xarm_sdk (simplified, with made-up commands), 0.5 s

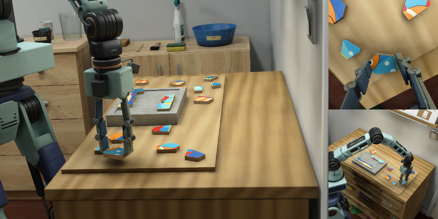R 606 -104 56, 0 0 -100, 98 22 0, 54. Base. Camera 1460 -954 491, -61 74 -29, 78 62 -7
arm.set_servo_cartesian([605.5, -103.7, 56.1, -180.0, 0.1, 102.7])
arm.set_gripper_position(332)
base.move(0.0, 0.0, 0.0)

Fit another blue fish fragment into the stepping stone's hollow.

arm.set_servo_cartesian([561.9, -12.2, 107.7, -180.0, -0.1, 124.8])
arm.set_gripper_position(272)
